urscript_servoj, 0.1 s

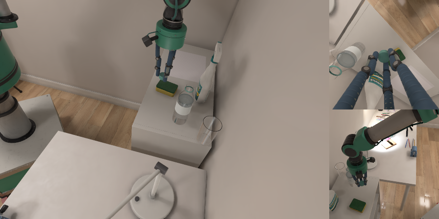R joints -51 35 19 70 0 55 -80, 569 665 161, 1 1 -100, -75 -66 -1, 32. Torso joints 145. Camera 1034 287 619, -50 45 -74, 54 83 15
servoj([-0.8893, 0.6077, 0.3307, 1.2282, 0.0012, 0.9641, -1.4046])
rq_move(192)
set_torso([0.145])

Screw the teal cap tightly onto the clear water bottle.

servoj([-0.8791, 0.6080, 0.2897, 1.1849, 0.0030, 1.0580, -1.7644])
rq_move(255)
